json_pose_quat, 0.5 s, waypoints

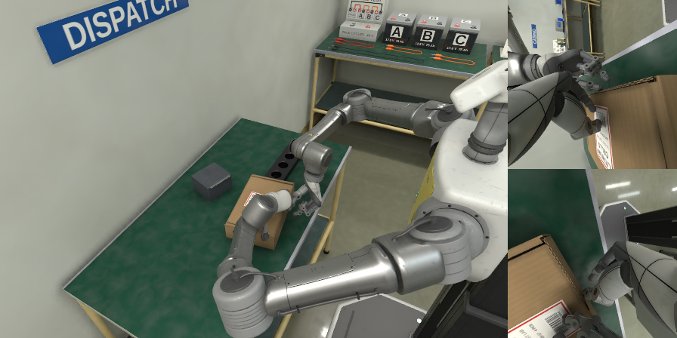R 491 -32 49, 52 56 -65, -62 -27 -73, 6, tips 16 34 134, 16 67 136, 7 47 80, -11 43 71. L 555 2 86, 57 -46 -68, 64 77 1, 7, tips 16 -33 133, 17 -66 134, 7 -47 77, -11 -43 69. Base. Camera 208 726 939, 38 -66 -65, -88 -48 -3
{"right": {"position": [0.491, -0.032, 0.049], "rotation": [0.408, -0.792, 0.444, -0.097], "gripper": 0.006, "thumb": [0.016, 0.034, 0.134], "index": [0.016, 0.067, 0.136], "middle": [0.007, 0.047, 0.080], "ring": [-0.011, 0.043, 0.071]}, "left": {"position": [0.555, 0.002, 0.086], "rotation": [0.376, 0.312, 0.863, -0.130], "gripper": 0.007, "thumb": [0.016, -0.033, 0.133], "index": [0.017, -0.066, 0.134], "middle": [0.007, -0.047, 0.077], "ring": [-0.011, -0.043, 0.069]}, "base": [0.000, 0.000, 0.000]}

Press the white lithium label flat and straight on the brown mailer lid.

{"right": {"position": [0.489, -0.113, 0.119], "gripper": 0.007, "thumb": [0.016, 0.035, 0.135], "index": [0.016, 0.068, 0.136], "middle": [0.007, 0.046, 0.079]}, "left": {"position": [0.517, 0.072, 0.156], "rotation": [0.376, 0.311, 0.863, -0.131], "gripper": 0.016, "thumb": [0.015, -0.028, 0.134], "index": [0.016, -0.074, 0.136], "middle": [0.007, -0.046, 0.080], "ring": [-0.011, -0.043, 0.072]}}
